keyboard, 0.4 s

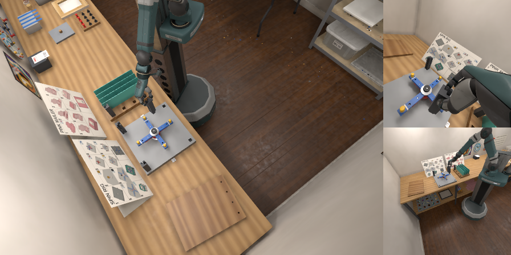R -314 1044 645, 21 96 -18, -64 0 -77, 12, tips 15 28 124, 16 65 125, 7 45 62. Base. Camera 2100, -7 90 42, 100 8 0

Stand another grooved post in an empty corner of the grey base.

> a1 f1 x12 B 68 -3 -5.9
